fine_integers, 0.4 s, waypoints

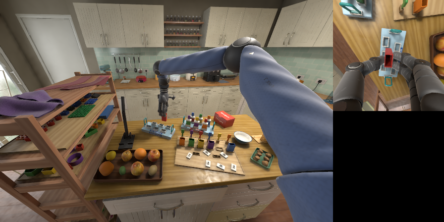R 909 -62 181, -4 1 -100, -90 43 4, 16, tips 0 -20 176, 15 19 178, -15 19 178. Base. Head -5 30. Camera 149 -12 641, 86 -8 -50, -9 -100 0
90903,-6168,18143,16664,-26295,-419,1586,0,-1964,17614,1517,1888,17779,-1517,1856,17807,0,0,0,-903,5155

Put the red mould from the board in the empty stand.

96329,1802,14664,16392,-26514,-353,99,0,-875,17158,1517,988,17490,-1517,874,17492,-3,-9,-1,-878,5155
